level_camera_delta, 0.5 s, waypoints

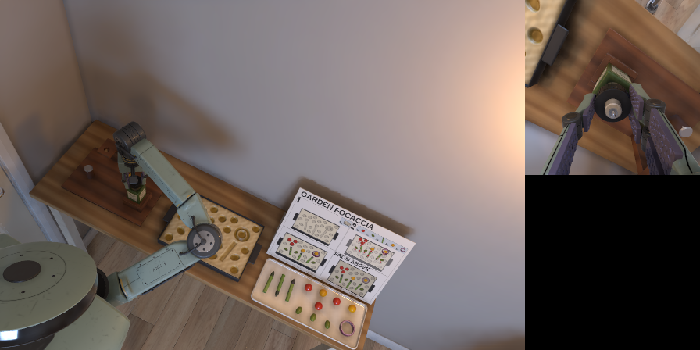R -179 1238 694, 0 100 0, -98 0 -17, 40. Base. Camera 1397, 17 84 52, 98 -20 0

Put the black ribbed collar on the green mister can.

R500506501500623500491 B500500500
